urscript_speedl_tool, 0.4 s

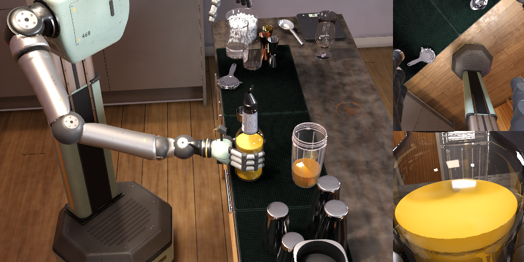R 143 1221 1378, 99 1 -12, -12 -1 -99, 63, tips 0 -44 144, 23 36 145, 0 36 146, -23 36 146. L 62 893 1669, 0 100 0, -68 0 -73, 126, tips 0 76 145, 23 -74 147, 0 -74 147, -23 -74 147. Camera 1323, -3 64 77, 100 4 0

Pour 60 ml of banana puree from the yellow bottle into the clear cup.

speedl(in_tool([0.001, 0.000, -0.001, 0.00, 0.00, 0.00]), a=5) # right
rq_move(57) # right
set_thumb([0.000, -0.038, 0.003]) # right
set_index([0.000, 0.048, 0.000]) # right
set_middle([0.000, 0.048, 0.001]) # right
set_ring([0.000, 0.048, 0.000]) # right
speedl(in_tool([0.000, 0.000, 0.000, 0.00, 0.00, 0.00]), a=5) # left
rq_move(0) # left
set_thumb([0.000, 0.000, 0.000]) # left
set_index([0.000, 0.000, 0.000]) # left
set_middle([0.000, 0.000, 0.000]) # left
set_ring([0.000, 0.000, 0.000]) # left
